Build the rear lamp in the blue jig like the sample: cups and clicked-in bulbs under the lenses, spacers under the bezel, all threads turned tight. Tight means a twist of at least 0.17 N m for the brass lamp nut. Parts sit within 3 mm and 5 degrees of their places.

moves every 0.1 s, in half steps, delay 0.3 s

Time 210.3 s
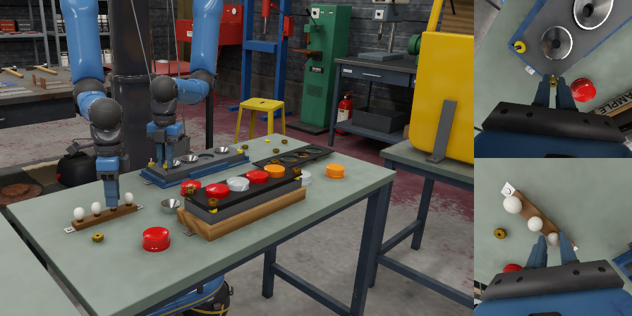C519 R426613491500600500487500599023e393559564 L452608542500600500598500478017e473559618

R500498500500500500490
hold
R500500500
hold
L500508500
L500526500
L500530500
L500518500
L500508500500500500510
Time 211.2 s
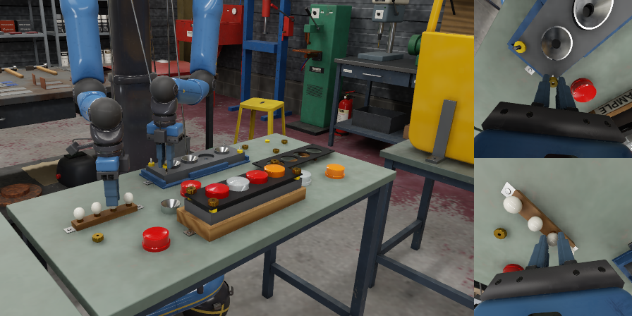C519 R426613491500600500487500599021e393559564 L452608542500600500598500478017e473559618

L500502500500500500509
L500500500
hold
R500490500
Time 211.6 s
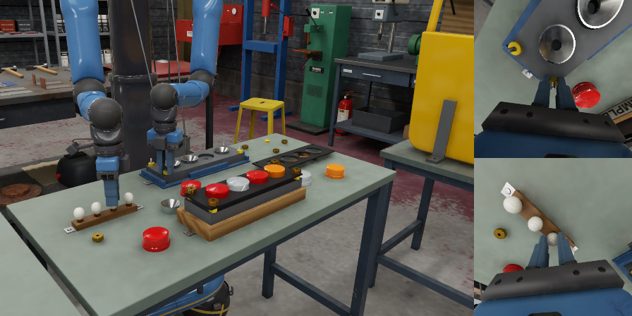C519 R426613491500600501487499599021e393559564 L452613542500600500598500478017e473559619

R500476500
R493454505
R481430513
R460430529 L500490502
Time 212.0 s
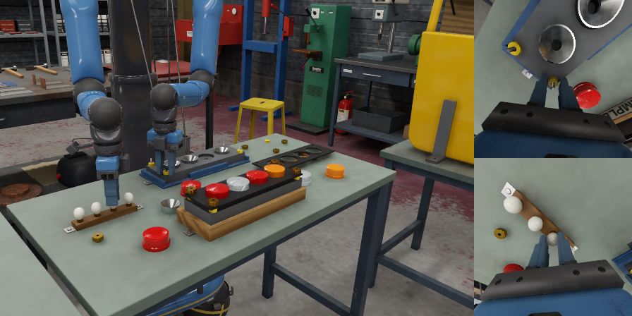C519 R426612491500600500487500599021e393559564 L452613542500600500598500478026e473559619

R436450544 L500476502
R425470560 L498460489
R426484573 L498448469
R440494584 L498456447500500500512
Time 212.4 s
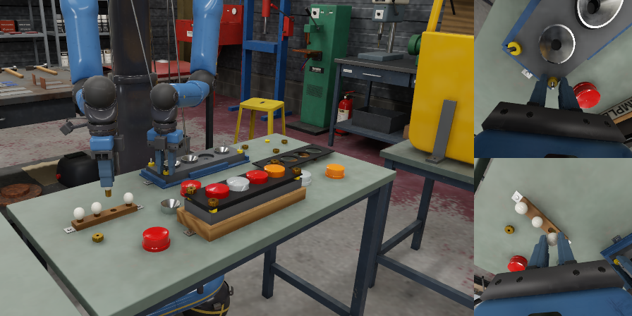C519 R421599494500600500487500599021e391560566 L452612542500600500598500478026e473559619

R457502593 L494480425
R477508597 L486496416
R495514599 L478502414
R509520598 L471506419
